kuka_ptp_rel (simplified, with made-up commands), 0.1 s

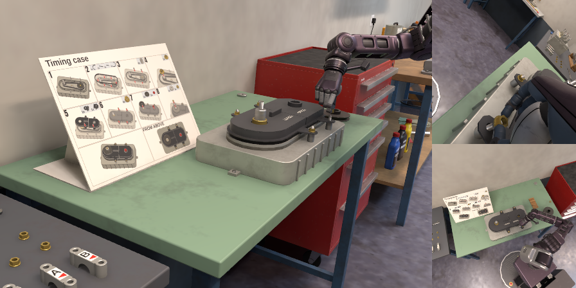R joints 0 59 -19 118 84 -67 -55, 330 -204 109, 0 0 -100, 14 99 0, 6, tips 15 26 91, 15 50 92, 6 38 53, -9 35 47, -18 35 43. Torso joints 820. Base. Camera 284 1150 455, 25 -91 -33, -96 -29 7

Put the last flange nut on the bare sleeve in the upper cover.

PTP_REL {A1 -0.09, A2 -0.17, A3 -0.14, A4 -0.23, A5 -0.17, A6 0.14, A7 -0.21}
GRIP(0.0)
